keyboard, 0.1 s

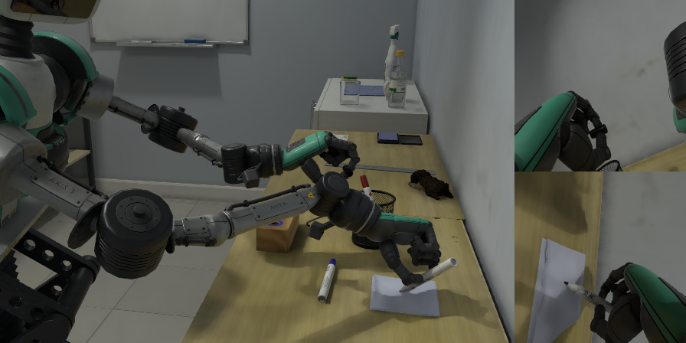R 280 467 852, 44 69 -57, 82 -6 56, 1, tips 17 35 106, 19 57 108, 6 45 62, -10 43 56, -22 41 51. L 179 337 1031, 85 53 -2, -53 85 1, 1, tips 18 -35 106, 19 -55 107, 6 -45 63, -11 -43 56, -22 -42 51. Base. Camera 1259, 0 31 95, 100 0 0

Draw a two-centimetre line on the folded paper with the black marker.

R> d1 s1 x1 L> x1
